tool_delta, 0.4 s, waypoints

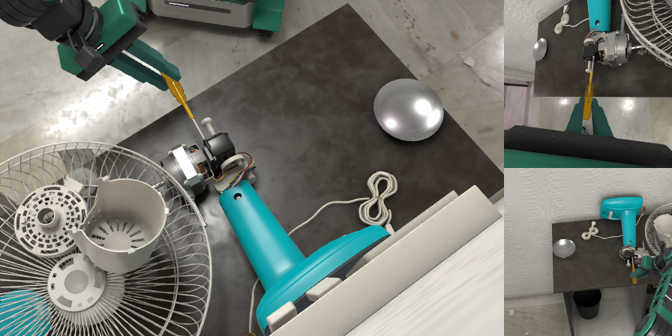R -143 815 460, 54 84 3, -78 51 -36, 17. Camera 901, 0 94 35, 100 0 0

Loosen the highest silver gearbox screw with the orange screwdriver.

R504496503439501476483
